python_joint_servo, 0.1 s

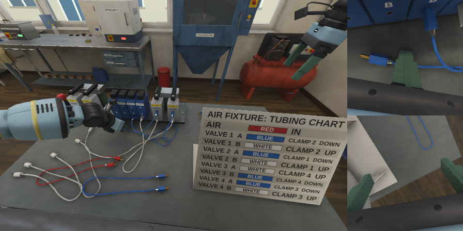R joints 133 35 -93 45 105 -104 -60, 621 -363 1190, 6 17 -98, 95 -30 0, 110. L joints 110 57 -112 102 66 -41 36, 571 294 876, 48 -19 -86, -37 -93 0, 0. Torso joints 451. Base. Head 5 44. Camera 169 7 1369, 72 6 -69, 9 -100 0
right.servo_j([2.314, 0.612, -1.622, 0.777, 1.833, -1.813, -1.042])
right.gripper.move(0.110)
left.servo_j([1.926, 0.995, -1.957, 1.776, 1.149, -0.712, 0.620])
left.gripper.move(0.000)
torso.move(0.451)
base.move(0.000, 0.000, 0.000)
head.move(0.087, 0.768)

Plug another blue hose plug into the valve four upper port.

right.servo_j([2.314, 0.612, -1.622, 0.778, 1.833, -1.813, -1.041])
left.servo_j([1.923, 1.051, -1.958, 1.843, 1.116, -0.725, 0.636])
head.move(0.089, 0.766)
